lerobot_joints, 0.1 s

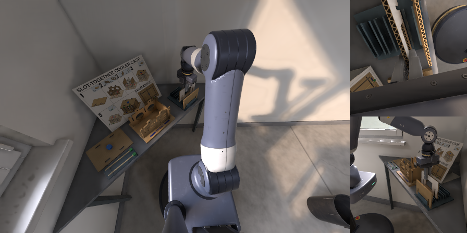R joints -6 39 75 0 66 53, 560 55 942, 0 0 -100, -73 -68 0, 6. Torso joints 474. Base. Camera 11 150 1486, 54 -3 -84, -5 -100 0
{"j1.pos": -6.3, "j2.pos": 39.3, "j3.pos": 74.8, "j4.pos": 0.0, "j5.pos": 65.8, "j6.pos": 53.3, "grip.pos": 5, "t1.pos": 474.3, "forward.pos": 0.0, "left.pos": 0.0, "turn_left.pos": 0.0}

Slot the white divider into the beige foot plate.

{"j1.pos": -8.1, "j2.pos": 35.6, "j3.pos": 74.6, "j4.pos": 0.0, "j5.pos": 69.6, "j6.pos": 49.1, "grip.pos": 0, "t1.pos": 474.3, "forward.pos": 0.0, "left.pos": 0.1, "turn_left.pos": 0.0}
